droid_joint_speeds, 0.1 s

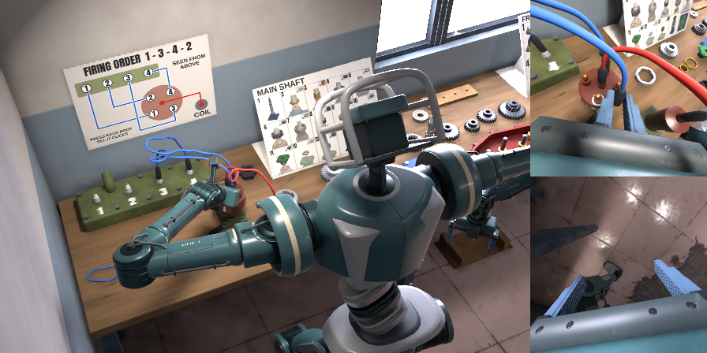R joints 48 101 -114 125 -134 36 -90, 138 -431 695, 0 0 -100, -70 -71 0, 110. L joints 86 83 -103 131 69 -30 11, 425 219 917, 54 -51 -67, -69 -72 0, 16. Torso joints 359. Base. Camera -785 543 2211, 67 -24 -70, -37 -93 -3

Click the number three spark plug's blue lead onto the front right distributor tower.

[0.00, 0.02, 0.01, 0.02, 0.01, 0.02, -0.02, 0.00, -0.04, -0.01, 0.05, -0.02, 0.07, 0.02, -0.10, 1.00, -0.006, 0.000, 0.000, 0.00]
